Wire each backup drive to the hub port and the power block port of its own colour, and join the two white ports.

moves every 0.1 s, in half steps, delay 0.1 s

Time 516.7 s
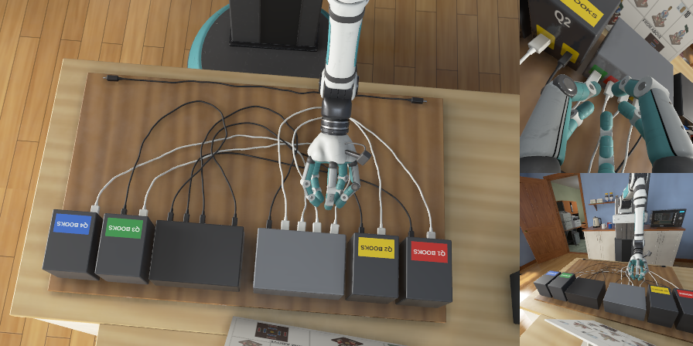C572 R535827343494555417406526524034t500475646i523492646m514520646r485520647l476492646e531695423

hold
hold
hold
R497508497498500500500r501499500
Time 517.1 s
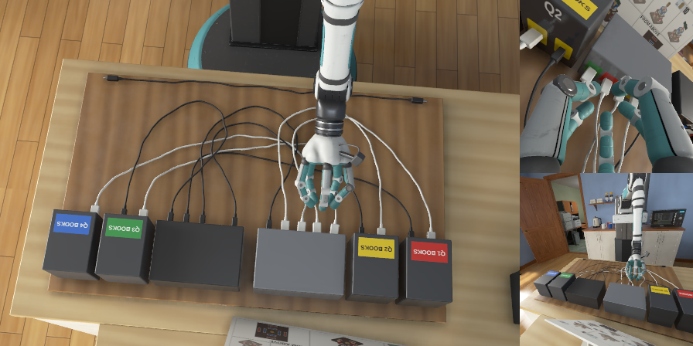C572 R533827343494555417407526524034t500475646i523492646m514520646r485520647l476492646e530695422

R494516493494500501500t500506498i492502497m495493497r505492496l508503497
R491524488492500500500t500501500i499500500m500499500r501499500l501500500
R493528485492500500500t500503499i496501498m497496498r503496498l505502498
R494532483t500509495i487504493m492489493r508489493l513504493
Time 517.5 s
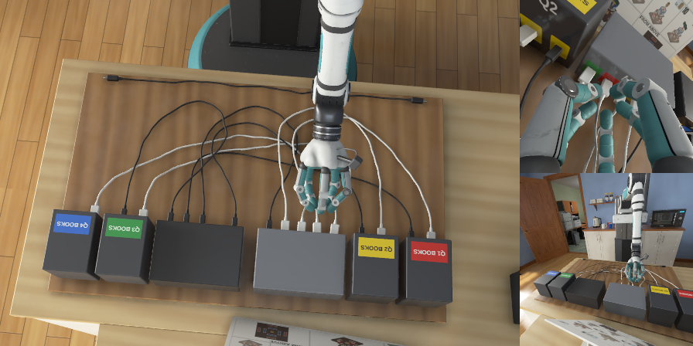C572 R532831340494552415406527523027t500478646i520493645m512517645r488517645l479493645e529700421

R497530484496500501500t500501500i499501500m499499500r501499500l501501500
R497524486t500504498i494502497m496495497r504494497l506502497
R499516486t500494504i509497505m505508505r494508505l492497505
R499510486r493509505
